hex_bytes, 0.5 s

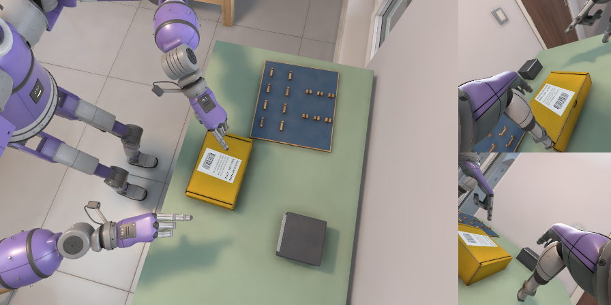R -163 778 74, 66 74 10, 74 -67 11, 72, tips 15 -12 123, 15 106 124, 7 44 74, -10 40 66. L -66 787 321, 9 99 -13, -62 16 77, 71, tips 15 12 123, 15 -104 124, 7 -44 75, -10 -40 66. Base. Camera 912, -3 95 32, 100 3 0

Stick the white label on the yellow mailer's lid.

80080080080080080041A800800800800800800800800800800800800583A7E5939C0875A9440D800800800800800800800800800800800800800800800
